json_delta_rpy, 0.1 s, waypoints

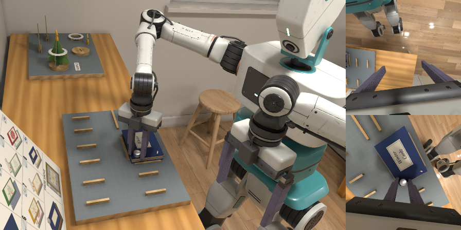R 406 -247 60, 0 0 -100, -58 82 0, 32. L 400 183 259, 0 0 -100, 0 100 0, 128. Base. Camera 872 478 792, -53 -65 -55, -82 56 12

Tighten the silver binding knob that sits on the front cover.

{"right": {"position": {"x": 0.3, "y": -0.4, "z": 0.0}, "rotation": {"roll": -0.1, "pitch": -0.2, "yaw": 5.2}, "grip": 0.13}, "left": {"position": {"x": 0.0, "y": -0.2, "z": 0.2}}, "base": {"forward": -0.3, "left": 0.1, "turn_left": 0.0}}
